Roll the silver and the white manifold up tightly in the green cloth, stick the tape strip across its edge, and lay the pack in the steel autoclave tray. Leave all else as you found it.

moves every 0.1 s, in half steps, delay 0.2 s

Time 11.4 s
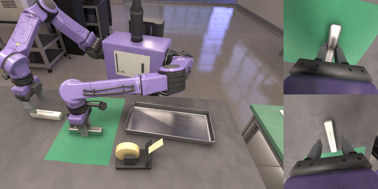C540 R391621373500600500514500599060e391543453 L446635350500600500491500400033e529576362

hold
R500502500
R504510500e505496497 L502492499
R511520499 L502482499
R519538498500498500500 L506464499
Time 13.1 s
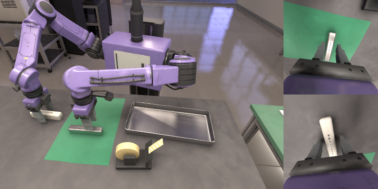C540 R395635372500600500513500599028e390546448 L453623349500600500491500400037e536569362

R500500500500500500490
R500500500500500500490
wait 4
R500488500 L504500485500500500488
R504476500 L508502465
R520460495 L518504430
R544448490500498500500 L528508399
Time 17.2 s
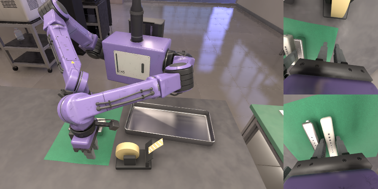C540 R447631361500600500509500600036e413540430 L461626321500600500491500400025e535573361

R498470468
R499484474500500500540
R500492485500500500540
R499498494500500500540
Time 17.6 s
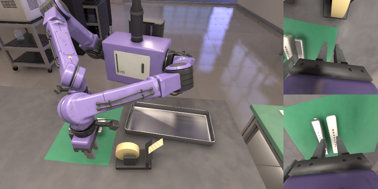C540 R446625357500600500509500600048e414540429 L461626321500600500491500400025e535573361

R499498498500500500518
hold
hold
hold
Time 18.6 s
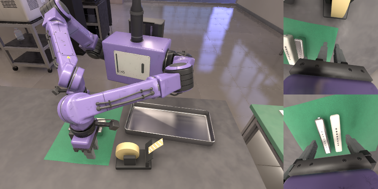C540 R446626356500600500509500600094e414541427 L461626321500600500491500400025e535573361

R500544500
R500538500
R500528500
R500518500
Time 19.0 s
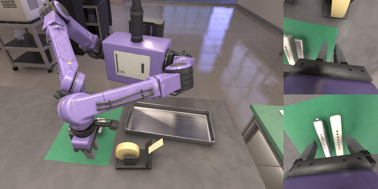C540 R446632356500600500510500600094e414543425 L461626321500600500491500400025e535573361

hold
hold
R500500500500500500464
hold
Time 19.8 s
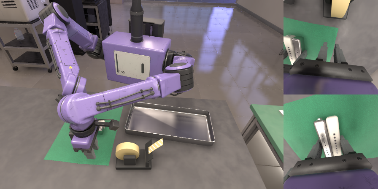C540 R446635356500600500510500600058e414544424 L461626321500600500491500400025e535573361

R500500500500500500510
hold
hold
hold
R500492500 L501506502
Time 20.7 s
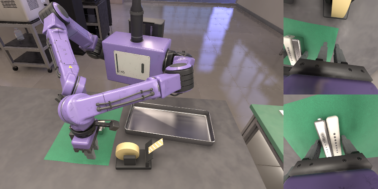C540 R446633356500600500510500600068e414543425 L461628321500600500491500400025e535574360

R447444414 L505556496
R429472385500500500460 L502544495
R417506369500500500460 L499530494
R418538371500500500470 L499518498
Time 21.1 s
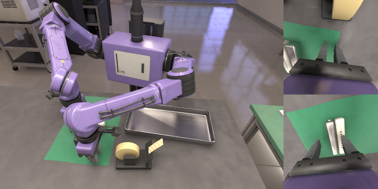C540 R440624346500600500510500600054e414546422 L462636321500600500490500400025e537578359

R430564387498500501500
R448574412 L500510500
R467572438
R482556462
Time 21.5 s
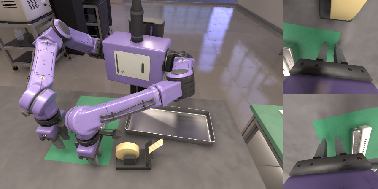C540 R428632327500600501510499600028e417559409 L462637321500600500490500400025e537579358

R493538479
R498524490
hold
R499512498
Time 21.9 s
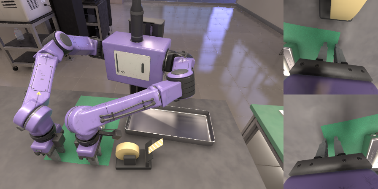C540 R427637324500600500510500600024e418566406 L462637321500600500490500400024e537579358

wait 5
R500510500500500500490e503494501 L499508503499500498490
R500508504500500500490 L500508504499500498490
R500508509500500500493 L500508509500500500490
R501508511502500499493 L501508511500500500493
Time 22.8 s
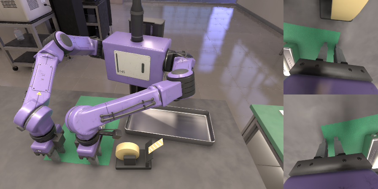C540 R427637324500600500510500600014e418565406 L462637321500600500490500400014e537579358

R501508513 L501508513502500499493
R501508513502500499495 L501508513502500499495
R501508511
hold
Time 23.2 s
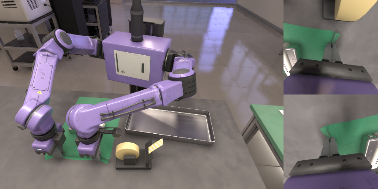C540 R427637326500600500510500600002e417563407 L462637323500600499490499400002e538578358

hold
hold
hold
R500498504 L500496504
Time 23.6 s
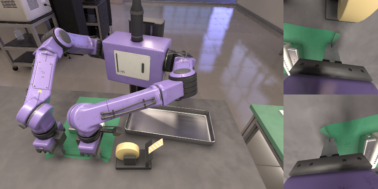C540 R427637327500600500510500600002e416563407 L462637324500600500491500400002e538578358

R502486508 L500480509
R501460517498500501500 L501450522497500499500
R502434528496500502500 L503418536494500501500
R504410547492500502500 L507398563487500501500
R506404565487500501500 L509396586483500501500
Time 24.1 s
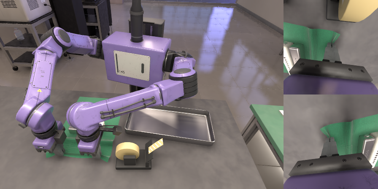C540 R427633328500600499510501600002e416559410 L462632325500600499490499400002e539575359

R508410584483500501500 L511414609477500502500
R510426601478500501500e462406622 L514442626474500501500
R511450614477500502500 L514478630470500501500
R512478620475500503500 L515512627468500502500
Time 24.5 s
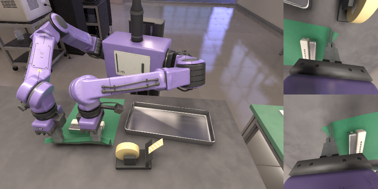C540 R428621337499600493510507599002e411546423 L463619337499600491491491401002e546566361

R510508617473500504500 L514540610468500502500
R510534606470500503500 L511556590470500503500
R507550587472500502500 L507554563477500502500
R508556569475500503500 L505544540
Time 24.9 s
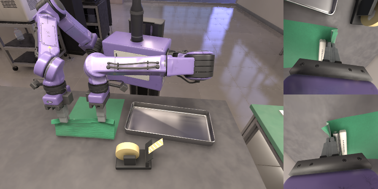C540 R430617354498598480510520597002e405537442 L465620355498597474491474404002e549562363

R505548548481500502500 L503528521
R504536531
R503522516
R502512508497500499522 L500504500500500500522
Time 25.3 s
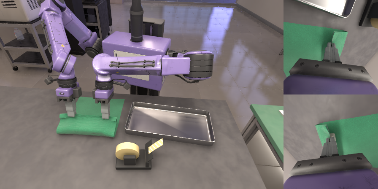C540 R430625364497595467509533594002e403535451 L465626362497594466491466406002e548563363

hold
hold
hold
R501500502 L501500502
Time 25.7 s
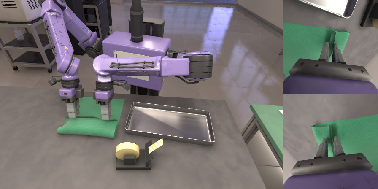C540 R431627365497594466509534593024e403535451 L465627362497594466491466406024e548563362

R500502509504500500500 L502502510502500499500
R502504519509500500500 L503504521508500498500
R503512534517500499500 L504512533517500499500
R505522544525500497500 L505522544525500497500
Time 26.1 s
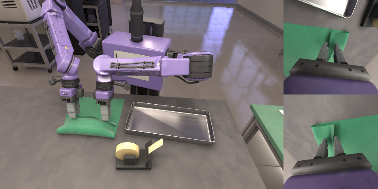C540 R431627366497594467509533594024e403535452 L466627363497594467491467406024e548563362

R506536546536500497500 L503534545534500497500
R506544541540500497500 L504542542540500497500
R504540533540500497500 L503540534540500497500
R504530527534500497500 L504532527534500497500
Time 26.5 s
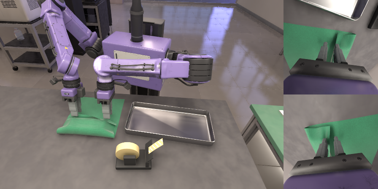C540 R431630372498598478510522597024e402536449 L466630368498598478491478403024e548568360

R502518519 L502518519523500498500
R501508513513500499500
hold
hold
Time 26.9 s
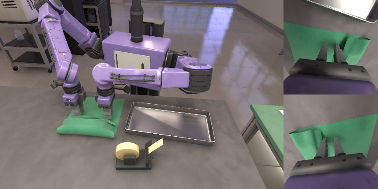C540 R432635375499600495510505599024e402538444 L467635372500600495490495401024e549573358

hold
hold
hold
R500490504 L501490506
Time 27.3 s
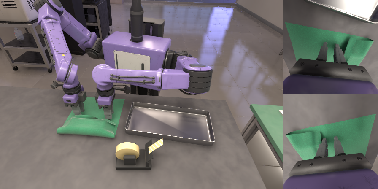C540 R432635376500600497510503599024e401538444 L467635373500600497490497401024e549573358

R500480515 L502480514
R503468539 L503468539
R507464567502500499500 L507464567502500499500
R510468601504500498500e456506585 L510470601504500500500
R512480625506500499500e430528592 L513482627
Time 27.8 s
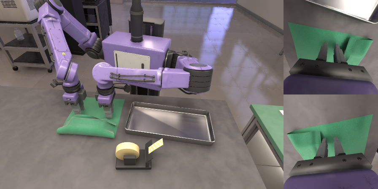C540 R432632378500600497510504599024e401537449 L467632375500600497491497400024e549571359

R513498622e421544581 L511498623504502498500e466528494
R509512604e429548562 L510512606504502498500e455586479
R506518570504500500500e448542535 L507516572504500498500e460600477
R505518540e465532514 L505518540
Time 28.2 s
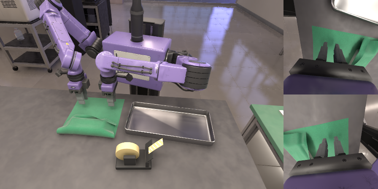C540 R434630397500600498510502599024e391541462 L468630394500600498490498401024e544573359

Re478520501
hold
R500504504
hold
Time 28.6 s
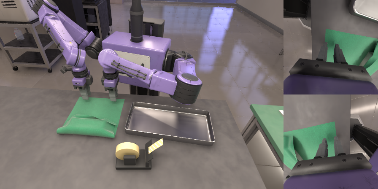C540 R434632402500600500510500600024e386545463 L469632399500600500490500400024e541583356

hold
hold
R500506500 L501508502e499512498
R500514500e489512492 L502514504e498524496
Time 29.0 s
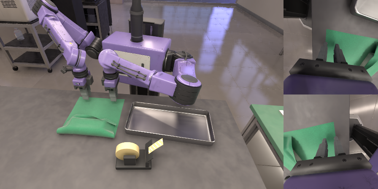C540 R434632402500600500510500600024e386546463 L469632399500600500490500400024e541583356

R500524500e484518485 L500524504e496538495
R501530502e481522482 L500530504e496544495
R501528502e481522482 L500528504
R501522502e484520485 L501522502
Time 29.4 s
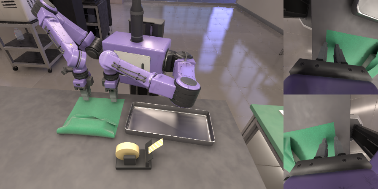C540 R434635402500600500510500599024e385547462 L469636400500600500491500400024e540587356

L501512502
R500506500500500500492 L500506500500500500492
R500504496 L501506497
R498504492500500500492 L500506491500500500492
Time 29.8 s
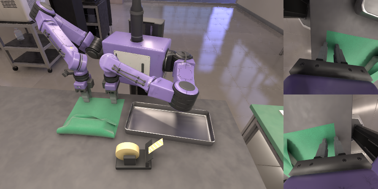C540 R434637402500600500510500599016e383550460 L469637400500600500491500400016e540590356

R499504489 L499506487
R499504487500500500495 L500506485500500500495
R498504486 L499506483
R497504484 L500506485
